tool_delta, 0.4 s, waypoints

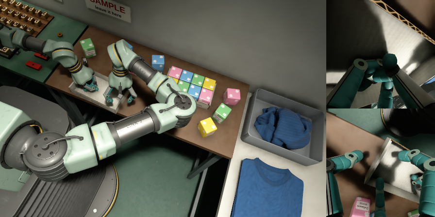R -107 823 451, -8 98 -16, -90 0 43, 67, tips 0 -43 144, 36 21 144, -36 19 144. L -234 913 526, 39 90 -17, 78 -23 58, 36, tips 0 -33 99, -16 9 122, 15 21 104. Base. Camera 907, 8 90 44, 100 -9 0

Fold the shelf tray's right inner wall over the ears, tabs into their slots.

R505501469500479500501t500500500i500501500m499502500 L509527520501500499485t500520529i531471407m483484421 B500500500
